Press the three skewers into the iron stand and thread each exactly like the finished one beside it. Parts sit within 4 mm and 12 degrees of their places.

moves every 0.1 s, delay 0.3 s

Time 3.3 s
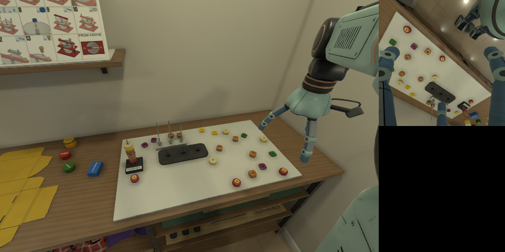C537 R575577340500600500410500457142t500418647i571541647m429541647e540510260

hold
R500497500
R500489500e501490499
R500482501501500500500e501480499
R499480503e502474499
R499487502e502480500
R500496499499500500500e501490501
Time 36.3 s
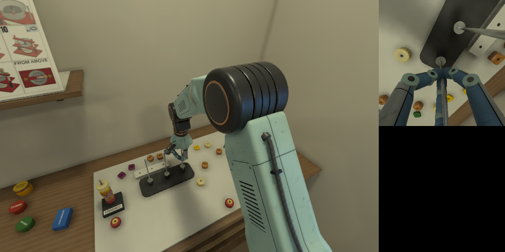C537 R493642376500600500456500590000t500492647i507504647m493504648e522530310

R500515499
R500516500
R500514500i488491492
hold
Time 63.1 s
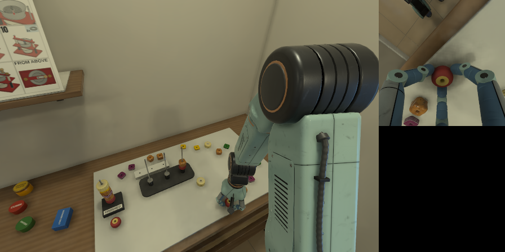C537 R543666335500600500435500576033t500477647i521513647m478513647e541522303

hold
R500498500
R497488502500503500500t500506498i493496497m507497497
R491476504500508500500
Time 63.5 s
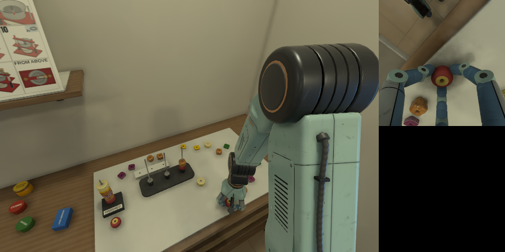C537 R543666335500600500435500576031t500478646i520512646m479512646e541522303

R481469507500513500500
R473467512500517501500
R469470514500518501500t500507497i491495496m508495496
R467471515499518500500i490494496m509495496
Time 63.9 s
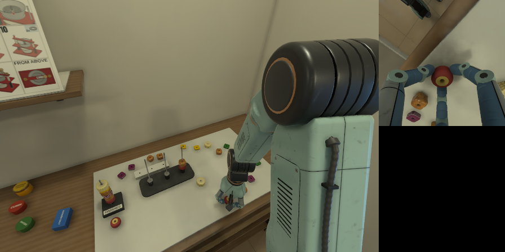C537 R540659337500600500441500581031t500478646i520512646m479513646e539518295

R465471516499519500500t500508497i489494495m510494496
R465472515500519501500
R465472516500519501500
R466473516500519501500
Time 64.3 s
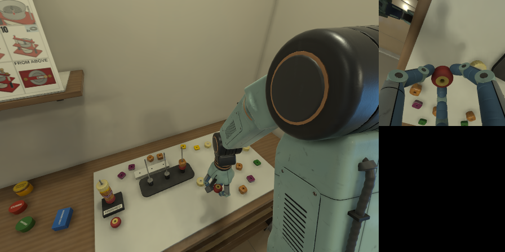C537 R526645343501600500465500594031t500478646i520512646m479512646e536515288

R465474516500519501500
R464474516500519501500
R465474516500519501500
R465474516500519500500
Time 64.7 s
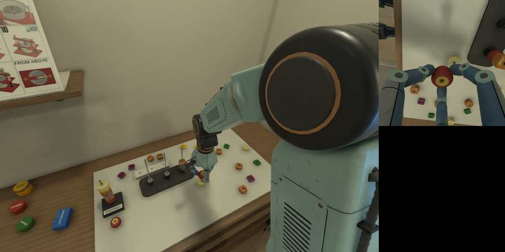C537 R511633350500600500494500600031t500478646i520512646m479512646e533515287

R465474516500518500500
R464474516500519501500
R464474516500519501500
R466475515500518501500
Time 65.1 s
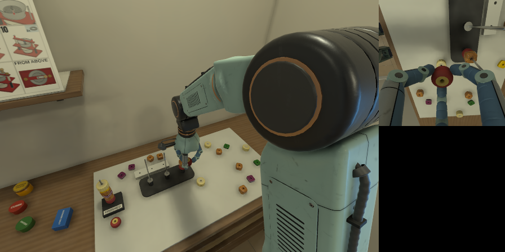C537 R495621357501600500522500597031t500478646i520512646m479512646e529517290

R470478513500516500500
R477483510500512500500
R487491506500507501500t500507497i491494496m509496496
R496497502t500506498i493495498m507497498
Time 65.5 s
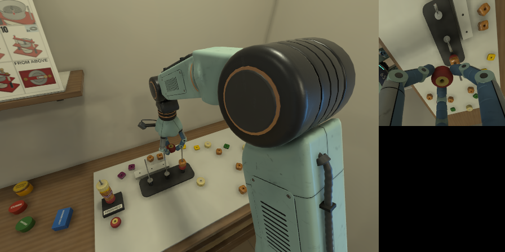C537 R480610364500600500549500587031t500478646i520512646m479512646e523520294

hold
Ri493496497
R500504500i492495496m507496497
R500521501
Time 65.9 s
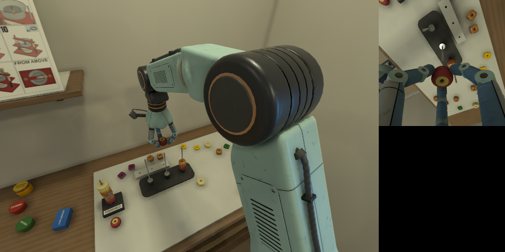C537 R475607366500600500556500583031t500478646i521512647m479513646e521521296

R500537501
R500535501
R500524500i491495496m508495496
R500526500t500507497
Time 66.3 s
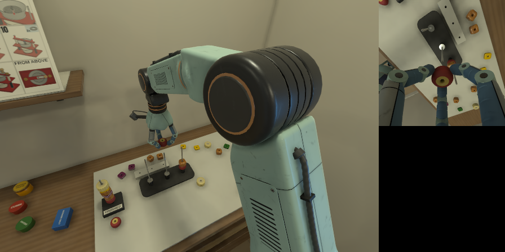C537 R475613367500600500556500583031t500478646i520512646m479513646e520523298

R500533500t500506497i492496497m507496497
R500537501t500506498
R500536500
R500527500t500506498i492495497
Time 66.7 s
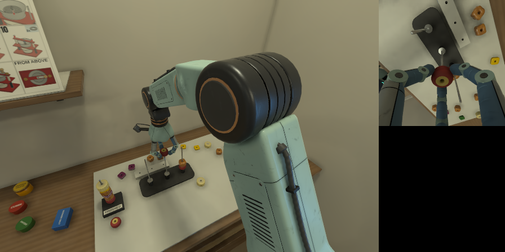C537 R475626367500600500556500583031t500478646i520512646m479512646e518526302

R500518500
R500509500
hold
hold
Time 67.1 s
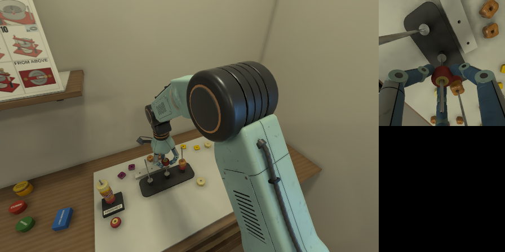C537 R475640367500600500556500583031t500478646i520512646m479512646e515529306

Ri503502500m507497498
hold
hold
Ri502501500
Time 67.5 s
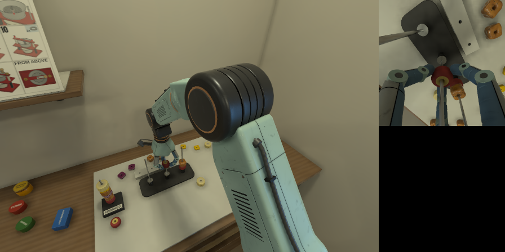C537 R475641367500600500556500583032t500478646i521512647m479512646e515529306

Ri503502500m506495498
Ri504502500
Ri504502500
hold
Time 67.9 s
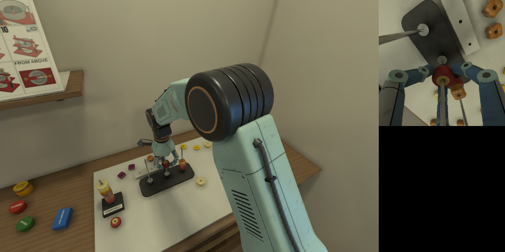C537 R475641367500600500556500583033t500478646i524514647m480513646e515529306

hold
R499505502493500496500
R498509503486500493500
R498511504483500492500
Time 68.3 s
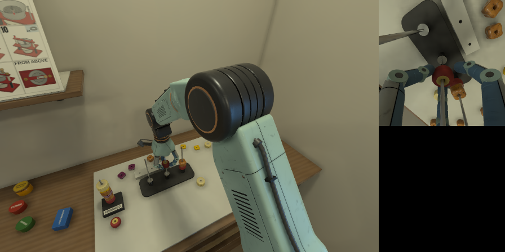C537 R475641367500600500556500583036t500478646i528516647m480513646e515529306

R498510504483500492500
R498509503483500491500
R498508503483500492500
R499509503483500492500
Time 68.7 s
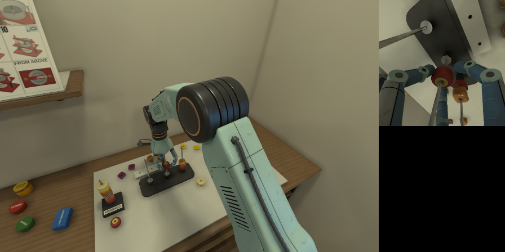C537 R475645367511597476557513581036t500478646i528516647m480513646e508542317

R499511503484500492500
R499516502490500495500
R499521502
R500517501
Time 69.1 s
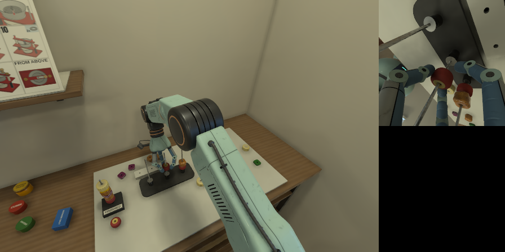C537 R475649367523586453559526576036t500478646i528516647m479513646e502560328

R500511501
hold
R500502502
hold
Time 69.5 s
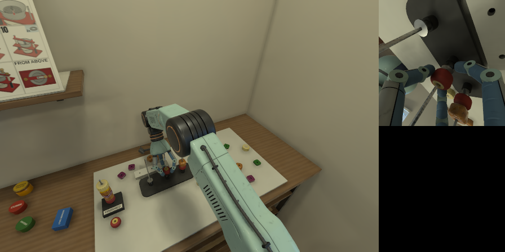C537 R475655367524584451560527575037t500478646i528516647m479513647e501565330

hold
Rt500504498i503502500m505497498
R499501501t500501499i501501500m502499499
Rt500499500m499501500
R500500501t500497500i502501500m497502500
R500499501t500495500i504502500m496502500
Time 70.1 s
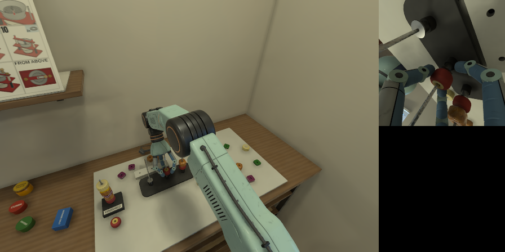C537 R475656367524584451560527575038t500478646i529517647m478513647e501566331

R500496501t500481500i511506500m486508500
R500486500t500484500i507504500m488507500
R500475500501500500500i502501500m491505500
R501472499507500503500t500497500
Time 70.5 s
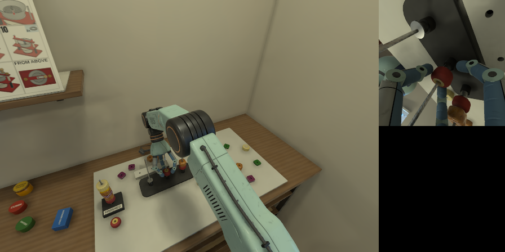C537 R475655367524584451560527576050t500470646i533519647m473516647e501566330

R501472498514500507500
R501468497517500508500
R501465497517500508500
R501463498516500508500
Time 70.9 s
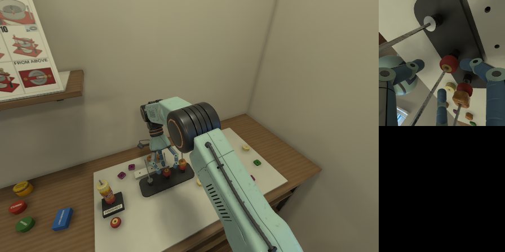C537 R475644367519590461558522578066t500459646i536521647m464521647e505552324

R501462498516500508500
R502462497517500508500
R505465496516501508500
R520476492510507505500
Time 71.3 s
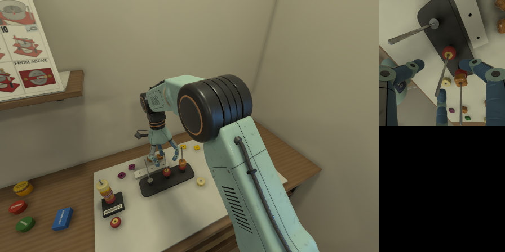C537 R475628367508599485556508582066t500459646i535521647m464521647e513532309

R538489487503513501500
R547498486500516500500
R549502487499516500500
R549506487499516499500
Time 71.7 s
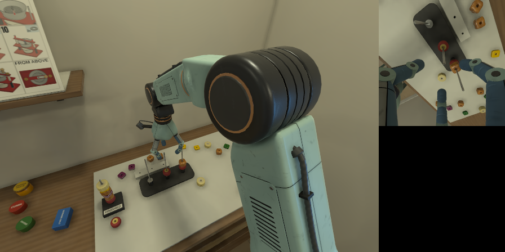C537 R484618364500600501564500577066t500459646i535521647m464521647e525520294

R548509488500516499500
R548513490500516499500
R548515491499516499500
R547518492499516500500
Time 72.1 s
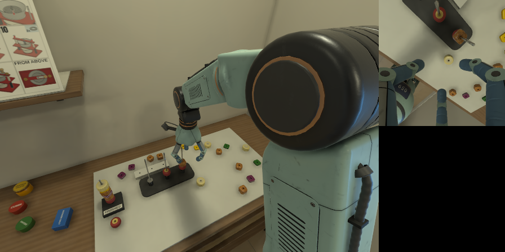C537 R505620358500600501581500558066t500459646i535521647m464521647e533515286

R546520493500516500500
R546523493500516499500
R545524494500516499500
R543526496500516499500
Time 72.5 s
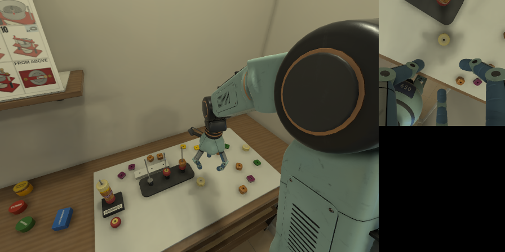C537 R526628354499600500593501537066t500459646i535521647m464521647e539514284

R542528497500516499500
R541530497500516499500
R539530498500516499500
R533528499500514499500
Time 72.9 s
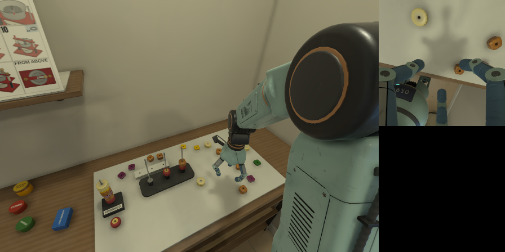C537 R546639352499600500599501512066t500459646i535521647m464521647e543515289

R526523500500511499500
R514513500501506499500
hold
R500500499
